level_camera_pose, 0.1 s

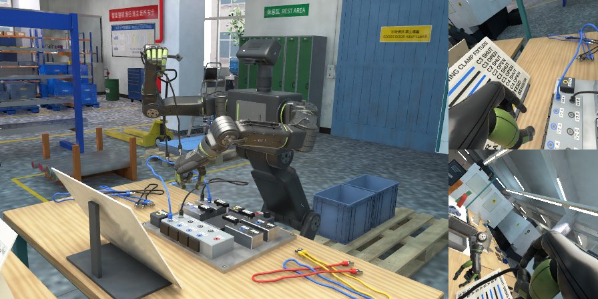R -213 66 1447, 13 70 -70, 26 -71 -66, 0, tips 17 34 107, 19 50 108, 7 45 63, -10 43 56, -22 42 51. L -90 383 1164, 3 95 30, 100 0 -10, 15, tips 15 -26 124, 15 -68 126, 6 -43 74, -10 -40 66, -21 -39 60. Base. Camera 612, 1 23 97, 100 -3 0
R447517612513570430526429434000t500500500i500500500m500500500r500500500l500500500 L478596541503595530600500490015t500500500i500500500m500500500r500500500l500500500 B500500500

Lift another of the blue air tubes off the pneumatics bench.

R446512613513570430526429434000t501508496i502492494l501499501 L478596541503595530600499490015t500500501m500499500r500500499
